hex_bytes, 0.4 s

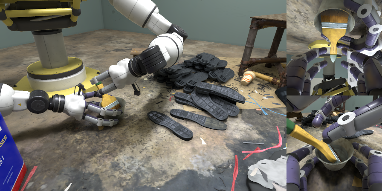R -175 531 809, 84 37 38, 41 0 -91, 140, tips 29 -85 237, 29 81 237, -29 76 237, -29 -73 237. L -201 394 835, -70 52 49, -57 1 -82, 54, tips 30 40 234, 29 -40 234, -29 -40 235, -29 40 235. Camera 578, -1 49 87, 100 1 0

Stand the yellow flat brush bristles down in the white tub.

8037FF76580180080011F7FF79E7E48008687EC8008947E780074C7E74A67FC4CF803A2A7F9BB1800800800800800800800800800800800800
